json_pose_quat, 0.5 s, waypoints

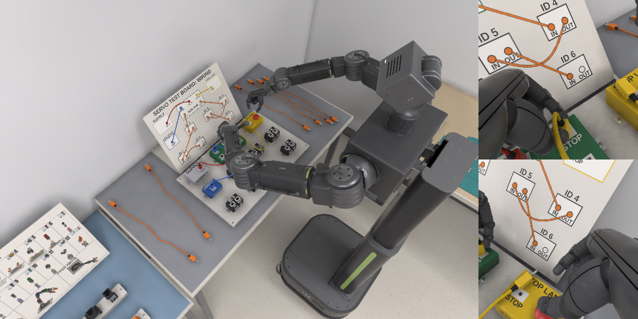R 635 -89 896, -10 38 -92, 98 17 -4, 18, tips 13 18 105, 13 60 106, 5 36 62, -8 33 55, -18 33 50. L 644 44 845, -7 -42 -91, -99 16 0, 0, tips 7 -31 103, 15 -48 105, 6 -37 54, -8 -34 49, -18 -34 44. Base. Camera -22 725 2067, 37 -40 -84, -75 -66 -2
{"right": {"position": [0.635, -0.089, 0.896], "rotation": [0.163, -0.632, -0.749, -0.113], "gripper": 0.018, "thumb": [0.013, 0.018, 0.105], "index": [0.013, 0.060, 0.106], "middle": [0.005, 0.036, 0.062], "ring": [-0.008, 0.033, 0.055], "little": [-0.018, 0.033, 0.050]}, "left": {"position": [0.644, 0.044, 0.845], "rotation": [0.166, 0.631, -0.745, 0.138], "gripper": 0.000, "thumb": [0.007, -0.031, 0.103], "index": [0.015, -0.048, 0.105], "middle": [0.006, -0.037, 0.054], "ring": [-0.008, -0.034, 0.049], "little": [-0.018, -0.034, 0.044]}, "base": [0.000, 0.000, 0.000]}

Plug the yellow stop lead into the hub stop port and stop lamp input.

{"right": {"gripper": 0.017, "thumb": [0.012, 0.019, 0.105], "middle": [0.005, 0.037, 0.062]}, "left": {"position": [0.645, 0.047, 0.849], "rotation": [0.162, 0.631, -0.746, 0.142], "thumb": [0.016, -0.051, 0.095], "index": [0.017, -0.027, 0.095], "middle": [0.006, -0.038, 0.052], "ring": [-0.009, -0.035, 0.047], "little": [-0.018, -0.035, 0.042]}}
